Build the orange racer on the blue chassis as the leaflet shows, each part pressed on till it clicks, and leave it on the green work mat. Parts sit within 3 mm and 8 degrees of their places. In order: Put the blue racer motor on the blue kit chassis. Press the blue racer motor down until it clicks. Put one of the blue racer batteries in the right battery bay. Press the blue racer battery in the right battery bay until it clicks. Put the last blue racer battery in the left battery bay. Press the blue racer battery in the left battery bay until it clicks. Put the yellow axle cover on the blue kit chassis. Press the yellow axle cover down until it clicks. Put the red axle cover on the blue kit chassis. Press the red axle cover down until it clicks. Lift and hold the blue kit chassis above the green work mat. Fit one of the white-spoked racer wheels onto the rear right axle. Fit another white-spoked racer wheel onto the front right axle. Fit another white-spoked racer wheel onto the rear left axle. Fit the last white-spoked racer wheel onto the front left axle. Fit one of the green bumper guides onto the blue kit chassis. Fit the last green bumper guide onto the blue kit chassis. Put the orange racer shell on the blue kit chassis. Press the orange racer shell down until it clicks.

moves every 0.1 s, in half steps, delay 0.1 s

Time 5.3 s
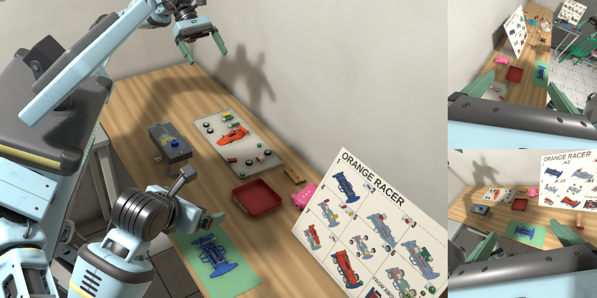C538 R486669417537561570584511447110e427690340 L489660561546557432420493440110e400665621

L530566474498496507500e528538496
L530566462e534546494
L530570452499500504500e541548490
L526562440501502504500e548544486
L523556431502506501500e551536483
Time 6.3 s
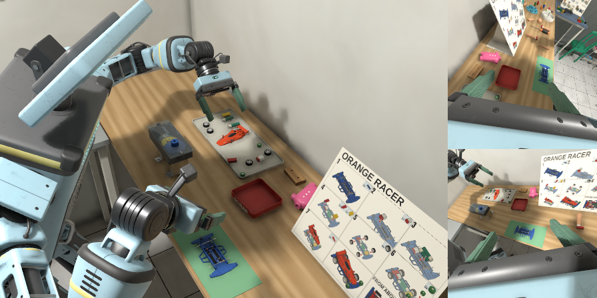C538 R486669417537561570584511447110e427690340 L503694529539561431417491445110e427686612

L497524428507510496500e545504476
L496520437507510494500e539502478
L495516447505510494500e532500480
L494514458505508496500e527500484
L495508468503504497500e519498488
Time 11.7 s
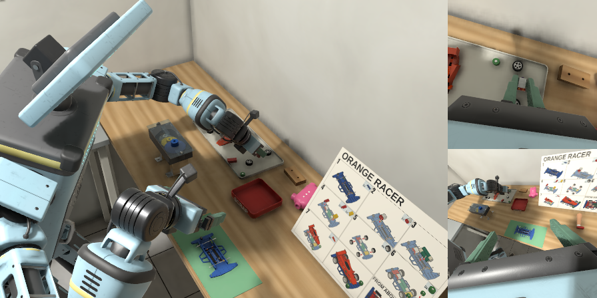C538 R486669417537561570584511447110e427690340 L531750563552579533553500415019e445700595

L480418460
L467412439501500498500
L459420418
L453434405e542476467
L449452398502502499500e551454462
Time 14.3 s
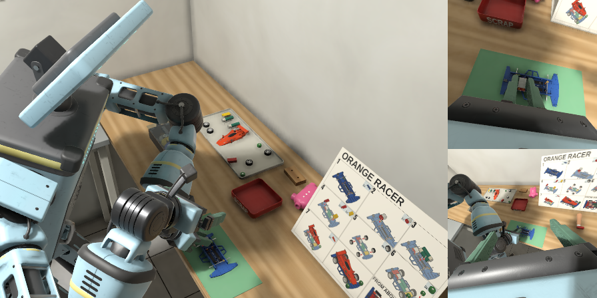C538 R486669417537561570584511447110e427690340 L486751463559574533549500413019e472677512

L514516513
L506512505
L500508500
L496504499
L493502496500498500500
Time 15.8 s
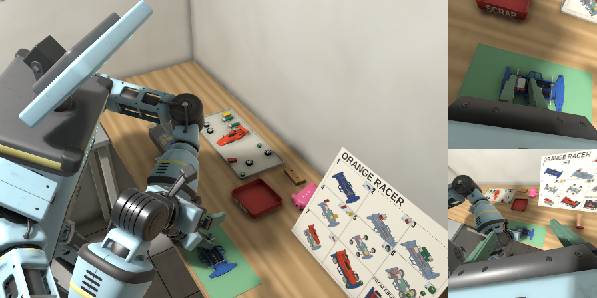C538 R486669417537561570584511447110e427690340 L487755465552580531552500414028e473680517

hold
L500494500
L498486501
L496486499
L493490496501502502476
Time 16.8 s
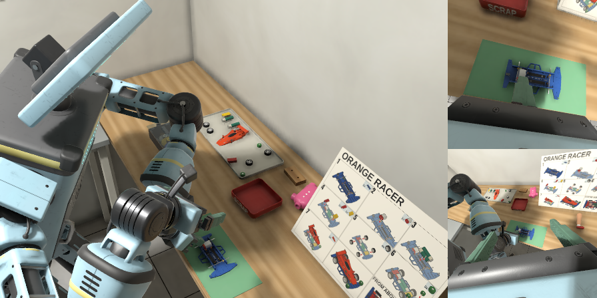C538 R486669417537561570584511447110e427690340 L482752462552580530550500413000e472677514

hold
hold
hold
L515504508500502500500
L528508517
L525508515
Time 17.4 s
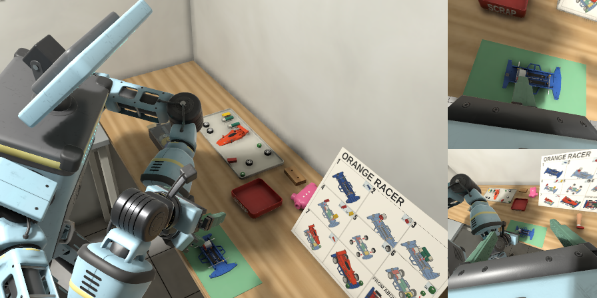C538 R486669417537561570584511447110e427690340 L483752463552580529549500413000e472677515

L517508509
L507508504
L502508501
L500504500
hold
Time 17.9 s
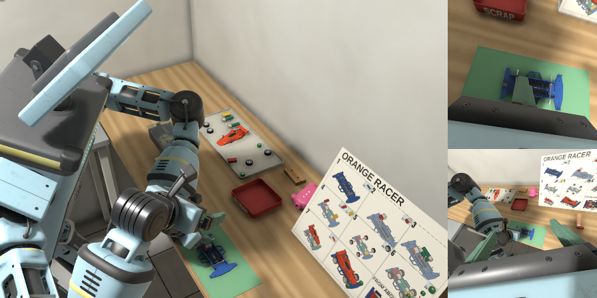C538 R486669417537561570584511447110e427690340 L487754465552580529549500413000e473678517

hold
L498512501
L498518501
L496524501
L496530501
L496534501
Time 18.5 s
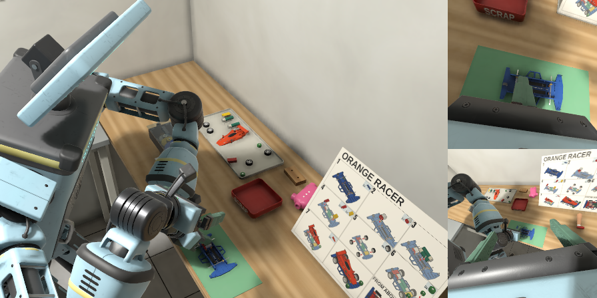C538 R485669417537561570584511447110e427690340 L487754465554579530549499413000e473679517

L496534501
L496536501
hold
L496538501
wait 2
L496526501
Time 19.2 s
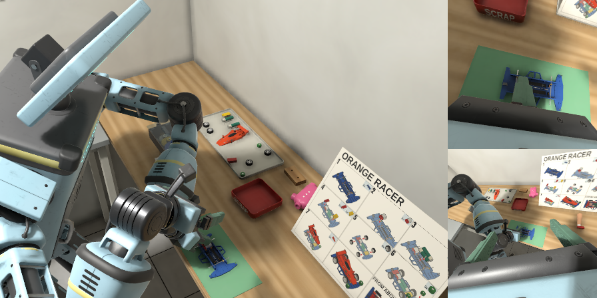C538 R485669418537561570584511447110e427690340 L487754465555578530549499413000e472679516

L498514501
L500508500
L500502500
hold
hold
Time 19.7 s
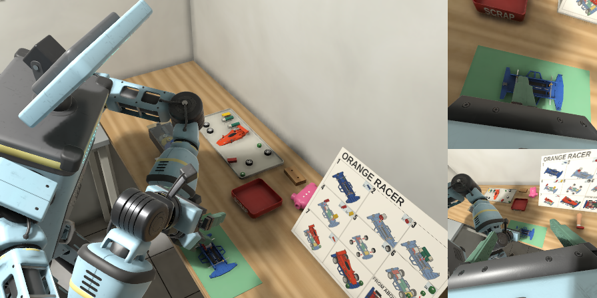C538 R486669417537561570584511447110e427690340 L487754465553580530549500413000e473678517

hold
hold
L500498500
L500492500
L500474500
L501454502500500500518
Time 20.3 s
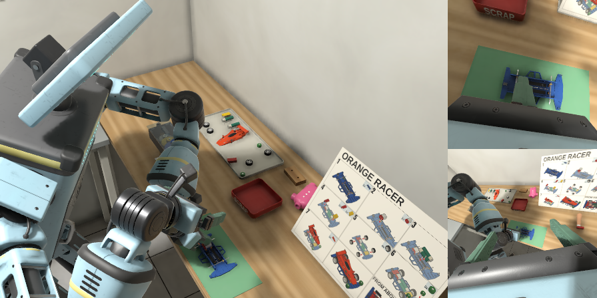C538 R486669417537561570584511447110e427690340 L487753465552580529549500413000e473678518

L501440512
L502434529e510450533
L502426558
L504422584
L506430605
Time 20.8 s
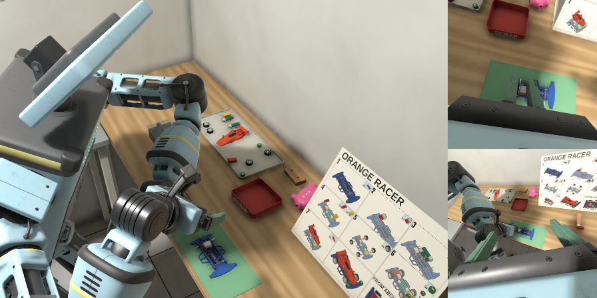C538 R486669417537561570584511447110e427690340 L487737472552580529549500413018e475666526

L509444616502502499500
L519456620e481454627
L529466619
L543476617
L550486614
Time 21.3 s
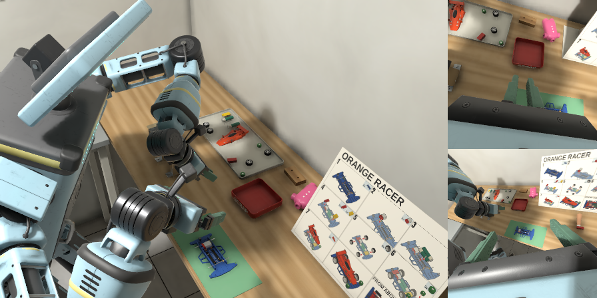C538 R486669417537561570584511447110e427689340 L491721503553580528548499412018e471654560

L551488616e444494614
L545494618501502498500e435498611
L536498621e427506605
L528500623e419512599
L518506626e414520590
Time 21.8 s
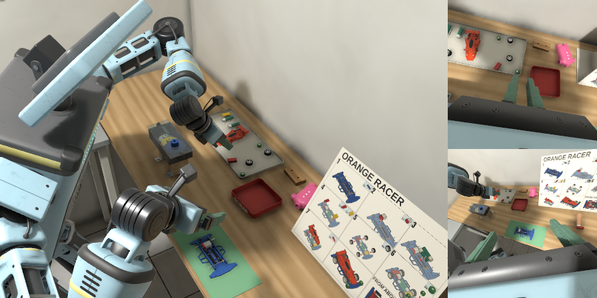C538 R486669417537561570584511447110e427690340 L503719535554579528547500412018e455653591

L508508627500500500500e404524585
L496514626e396532579
L487516625e393536567
L475522622502502499500e385544557
L469526620e381548548
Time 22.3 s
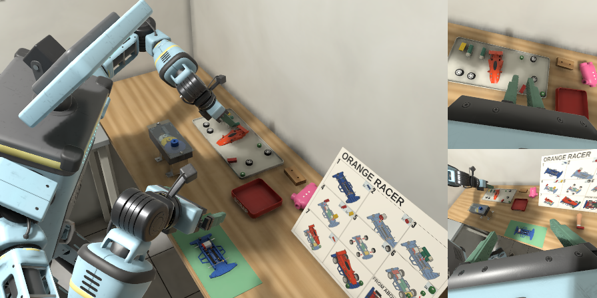C538 R486669417537561570584511447110e427690340 L504722570554579528547500412018e427661613

L466534617499500498500
L465544615499500498500
L475552612
L490560607
L503564595
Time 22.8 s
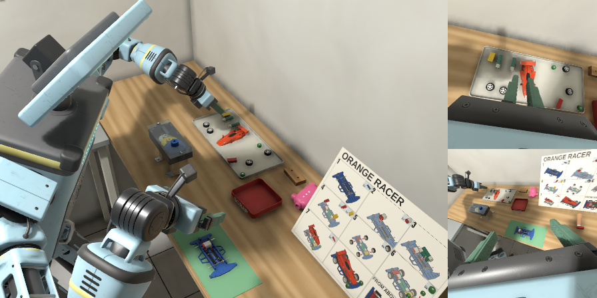C538 R486669417537561570584511447110e427690340 L495732602555579528546499411018e398673621

L509564581
L511554557
L508542535
L505522515
L501506504
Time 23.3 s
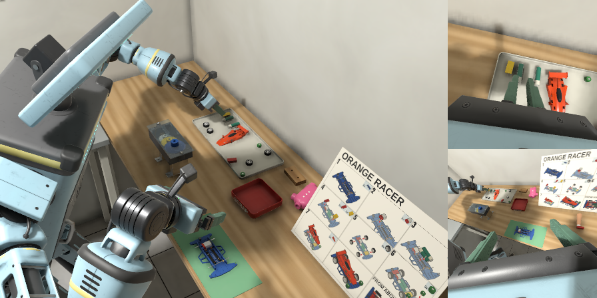C538 R486669417537561570584511447110e427690340 L496748622555579528546500411018e397673621

hold
hold
L504512501
L509524503
L512526505500498500500
L512524507
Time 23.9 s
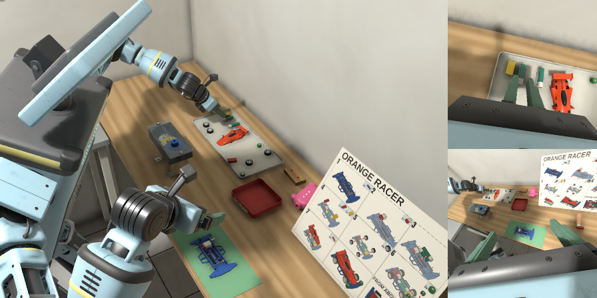C538 R486669417537561570584511447110e427690340 L497751623555579528546500411018e400673621

L510522505
L508518506
L510510505
L514504506
L517502508
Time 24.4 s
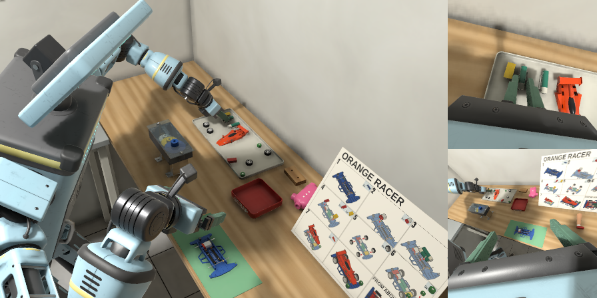C538 R486669417537561570584511447110e427690340 L500757624555579528547500411018e406673620

L513502509
L507500504
hold
hold
L500500500500500500493
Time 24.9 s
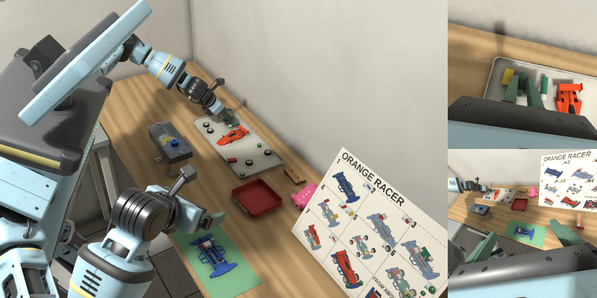C538 R486669417537561570584511447110e427690340 L503757626555579528546500411018e408673620

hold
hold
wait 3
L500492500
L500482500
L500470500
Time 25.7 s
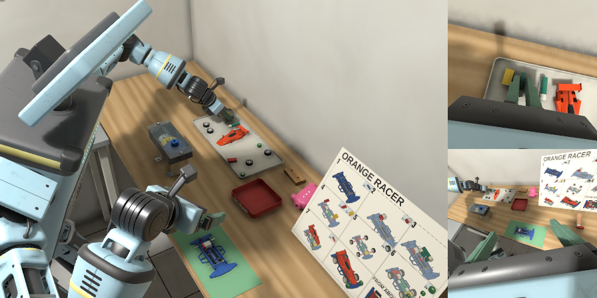C538 R486669417537561570584511447110e427690340 L503756626555579528546500411013e408673620

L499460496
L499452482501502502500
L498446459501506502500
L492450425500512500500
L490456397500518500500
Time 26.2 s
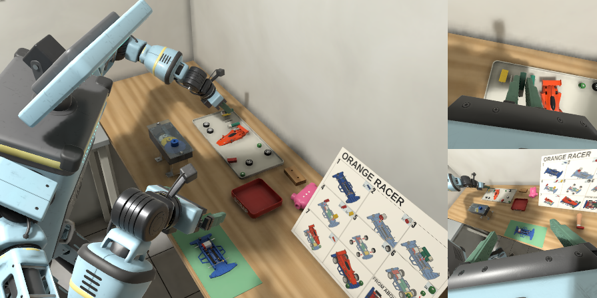C538 R486669417537561570584511447110e427690340 L502742616555579526542500409013e402672621

L490466382499522502500
L490476376499528502500
L492484373499532502500
L494490374499534504500
L500492373499536504500
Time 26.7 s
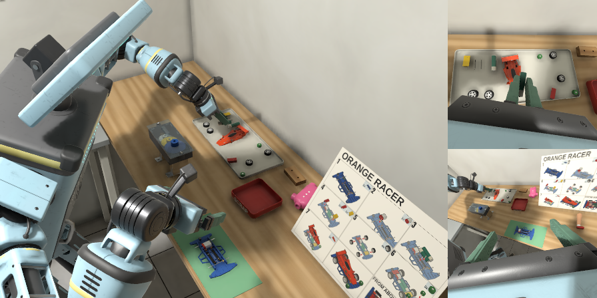C538 R486669417537561570584511447110e427690340 L500736583558581510517500401013e408671620

L506494371499540504500
L508498372499542504500e573488478
L508500372499542504500e581486470
L504500372501540502500e582488466
L498502371501540502500e582488459
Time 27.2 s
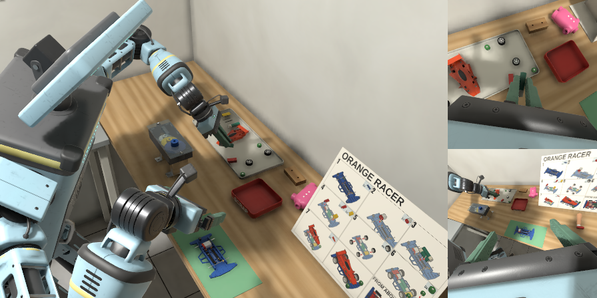C538 R486669417537561570584511447110e427690340 L503735551556583490482501402013e424669615

L490506374501540504500e583488450
L484506375501540504500e578492448
L478506375499538504500e575496442
L472508377499538504500e573498435
L466512379501536502500e571500429
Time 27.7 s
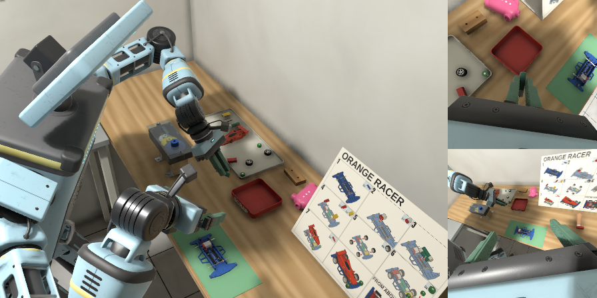C538 R486669417537561570584511447110e427690340 L499736516546584472447500415013e446666602

L464512379501536502500e568502419
L469514380502536501500e564506414
L473518379502534501500e562508405
L477524380501530504500e555516396
L484524382501526502500e546516395
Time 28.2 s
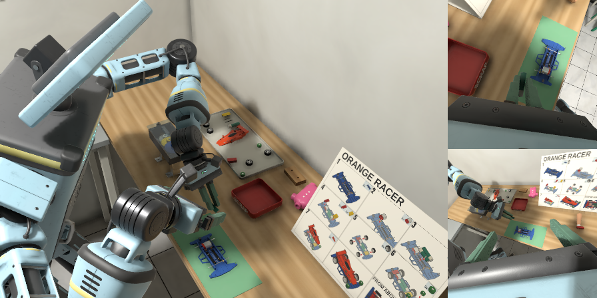C538 R486669417537561570584511447110e427690340 L491741482532586461422500437013e465667578

L491528392500522500500e535518400
L494532408500516500500e525522414
L496530430500510500500
L499526454
L502516479500502500500
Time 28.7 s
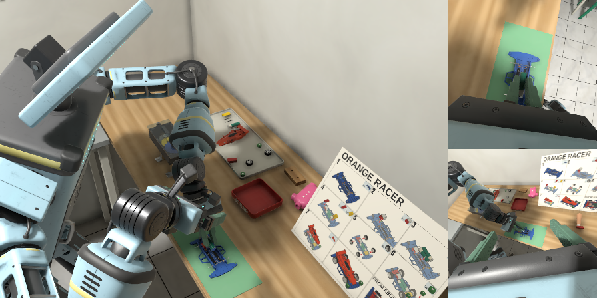C538 R486669417537561570584511447110e427690340 L489749456525587457413500450013e474673553

hold
L500500500
hold
L500500500500500500496
L502510493500496500500
L505520488500494500500
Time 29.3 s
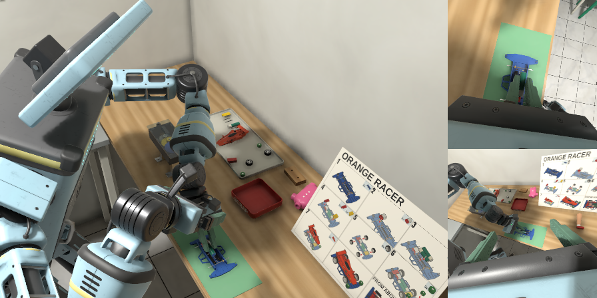C538 R486669417537561570584511447110e427690340 L489751455525587457413500450013e475675550

L503522491
L501518498
L500510500
L499504498
L503502495
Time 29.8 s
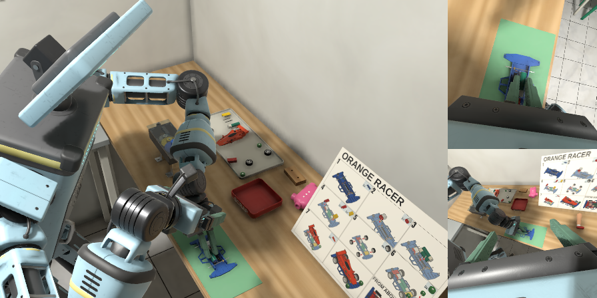C538 R486669417537561570584511447110e427690340 L490755453526587457414500449013e475679548

L504502493
L503502495
L501502498500500500510
L500502500500500500505
hold
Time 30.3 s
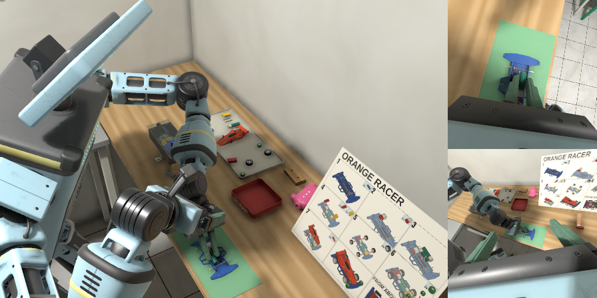C538 R486669417537561570584511447110e427690340 L490756452526587457414500449018e475679547

hold
hold
L500490500
L500480500e502480499
L501480502
L497486503500500500482
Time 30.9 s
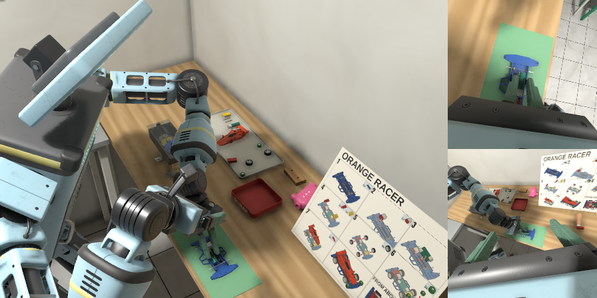C538 R486669417537561570584511447110e427690340 L490753452526587457414500449018e475677547

L492490507
L486496510
L490500507
hold
L500500500
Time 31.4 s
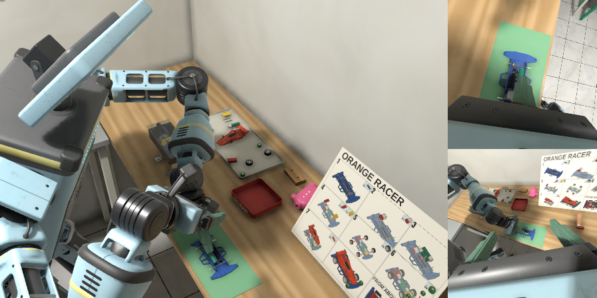C538 R486669417537561570584511447110e427690340 L488751454526587457414500449000e475676549

hold
hold
L507508489
L511518482
L508518485
L503514495
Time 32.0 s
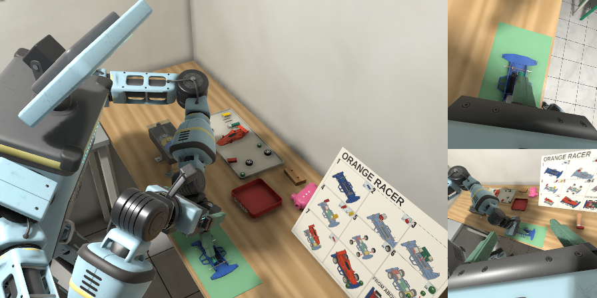C538 R486669417537561570584511447110e427690340 L490754451526587457414500449000e475677547

L499522502
L496530507
L495536510
L495544512
L496550514e499518496
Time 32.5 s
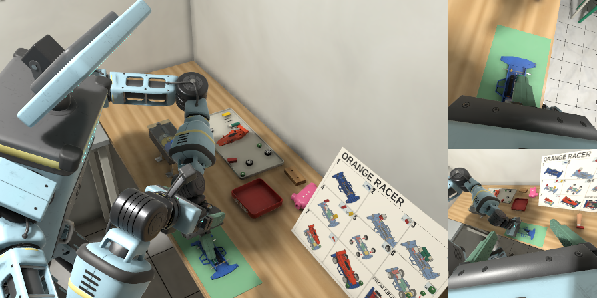C538 R485669417537561570584511447110e427690340 L490754450527585455414501449000e475679546

L494552516
L494556516
L496552514
hold
hold
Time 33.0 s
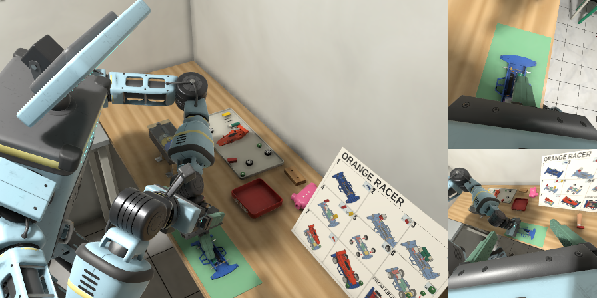C538 R485669418537561570584510447110e427690340 L489755451528584454414501449000e475680547

L502528506
L504506505
L498498513
L490496524
L489500520
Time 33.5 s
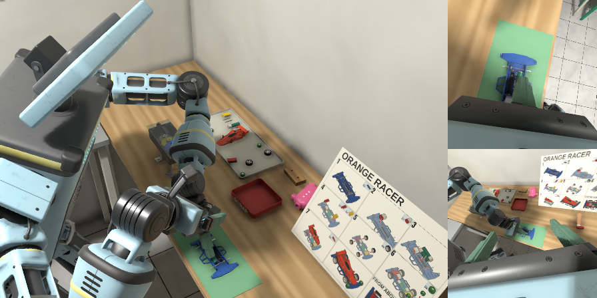C538 R486669417537561570584511447110e427690340 L489755453526587457414500449000e475679547

L496508507
L497522503e499506496
L497532503
L495542506
L494548508
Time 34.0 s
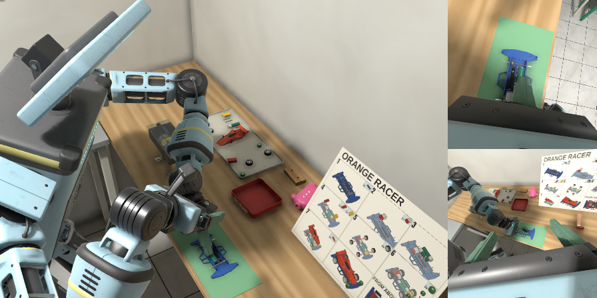C538 R485669418537561570584510447110e427690340 L488755454528585456414501449000e474679550

L495552510
L495554510
hold
R506502498 L504502499500500500500
hold
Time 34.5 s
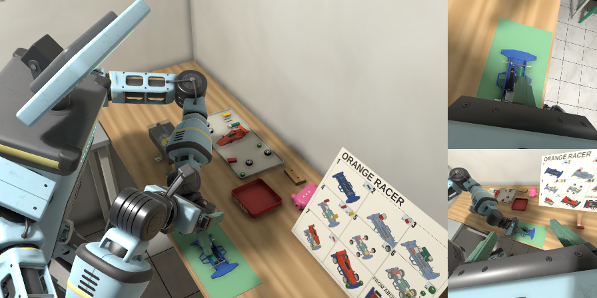C538 R485669417537561570584511447110e427690340 L487755454529584455414502449000e474680550

R502498501
hold
hold
L499504502504500507500
L500502500507500510500
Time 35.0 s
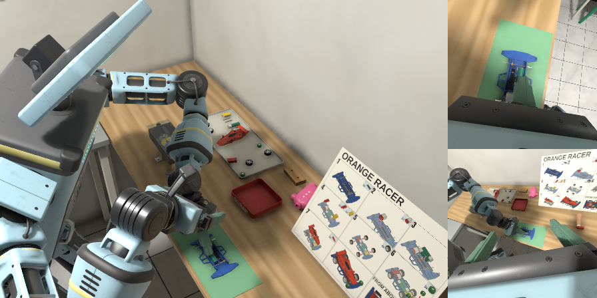C538 R486669417537561570584511447110e427690340 L488755454527585455414501449000e474680550

L512494478506498507500e506480465
L526490455e506484448
L520500463
L507514488
L499526502
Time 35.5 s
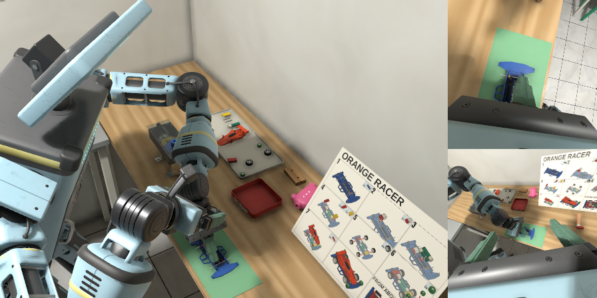C538 R486669417537561570584511447110e427689340 L492755448525587458414500448000e475677542

L495532506
L496542507
L494548508
L494552508
L495554510
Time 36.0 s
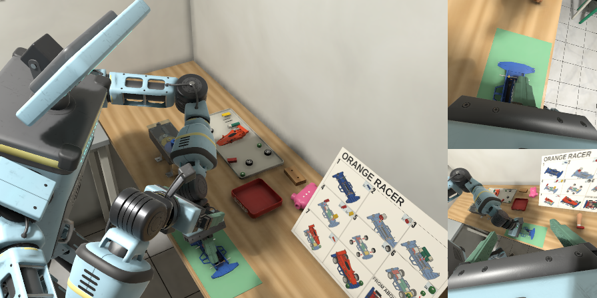C538 R485669418537561570584510447110e427689340 L492755448528585455414501448000e475679543

L495554510
L495554510507500508500
hold
hold
L497528505
L499504504
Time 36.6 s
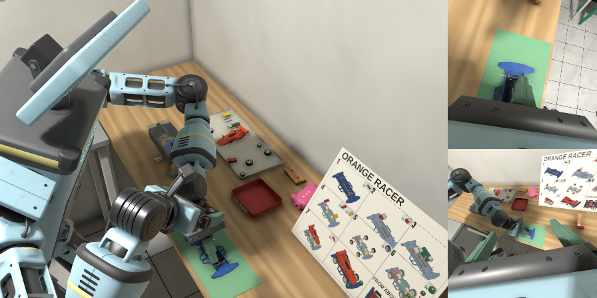C538 R485669417537561570584511447110e427690340 L492755448527585456414501449000e475680543

L494494514e502480506
L486490525
L487496520
L494512508
L498526501
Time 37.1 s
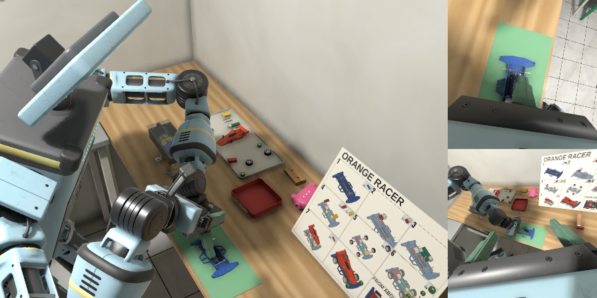C538 R486669418537561570584510447110e427690340 L489755451525587457414500448000e475678546

L499530502
L497540503
L495546506
L495550506
L495552506
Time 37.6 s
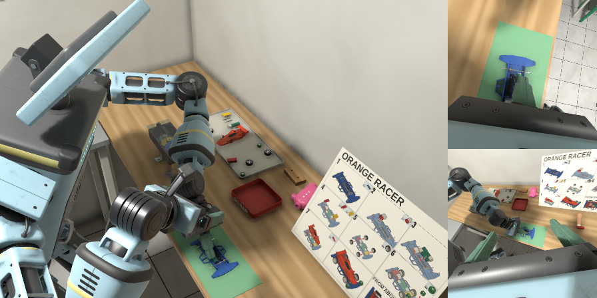C538 R485669418537561570584510447110e427689340 L489755451527585456414501449000e475679547

hold
hold
L499526502e501500489
L502498499e503482489
L502476499e503472495
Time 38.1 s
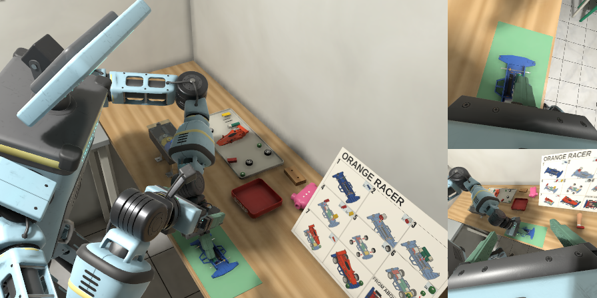C538 R486670417537561570584511447110e427690340 L489755451526586457414500449000e475679547

L502452499501500502519
L501438512501502502500
L504432528502506501500
L508426556502512501500
L510424585505518503500e479434583
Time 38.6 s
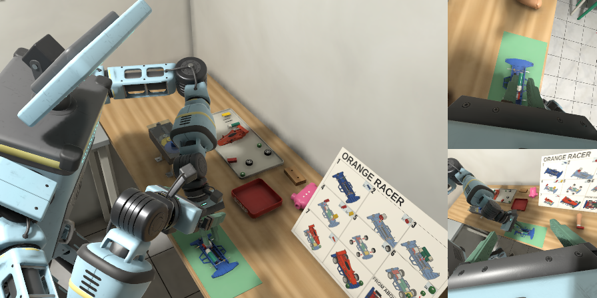C538 R486669417537561570584511447110e427689340 L491738458523588457412500453019e474666554

L512432605505524503500e467442599
L513444613505530503500
L514458619507534504500
L513468623509536503500
L514476625509538503500
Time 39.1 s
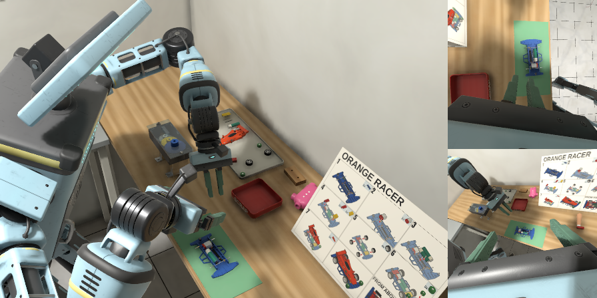C538 R486669417537561570584511447110e427689340 L493724485510590458403500475019e465657577

L515482627511538503500
L516488631511540501500e453506560
L516492631510544499500e453504553
L516498631512544499500e459508543
L516502633512544499500e463506536
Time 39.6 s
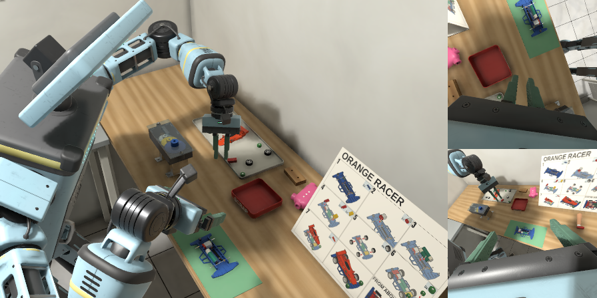C538 R486669417537561570584511447110e427690340 L497719520495594465401500513019e451659596

L516510633512544499500
L516512633512544497500
L518516632512542497500
L518520630512542497500
L518526630509540495500e478508517
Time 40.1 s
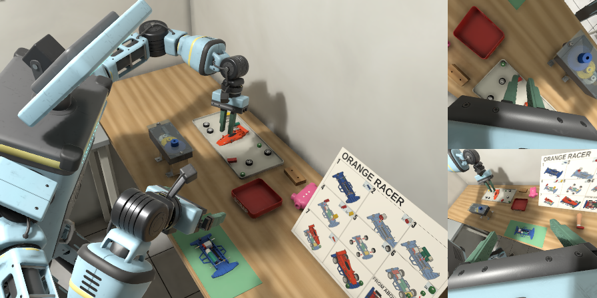C538 R486669417537561570584511447110e427690340 L501722556486597478414499551019e442662605

L518532630508540493500e481508514
L518536626508538493500e484514511
L518540624507534494500e493516506
L517554620507532494500e499518502
L517558614507528494500
